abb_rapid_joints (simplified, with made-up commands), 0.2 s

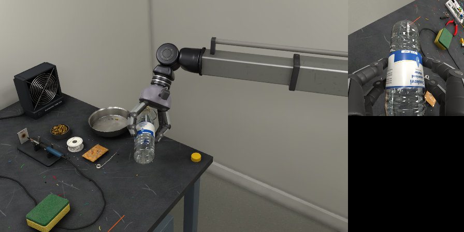R joints -64 237 234 45 -83 -34, 327 958 110, -57 42 -71, 6 88 47, 49, tips 19 -34 146, 18 31 146, -18 27 145, -18 -30 146. Torso joints 815. Camera -490 1025 745, 81 -15 -57, -19 -98 0
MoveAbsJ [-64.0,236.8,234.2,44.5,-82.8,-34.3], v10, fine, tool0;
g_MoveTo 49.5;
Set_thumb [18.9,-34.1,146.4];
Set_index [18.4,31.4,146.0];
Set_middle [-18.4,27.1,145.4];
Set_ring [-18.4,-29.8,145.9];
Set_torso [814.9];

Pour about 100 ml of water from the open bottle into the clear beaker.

MoveAbsJ [-63.9,237.7,235.1,44.8,-83.3,-33.9], v20, fine, tool0;
g_MoveTo 34.7;
Set_thumb [18.8,-16.3,142.4];
Set_index [18.4,7.2,139.1];
Set_middle [-18.4,4.9,138.4];
Set_ring [-18.4,-5.9,138.9];
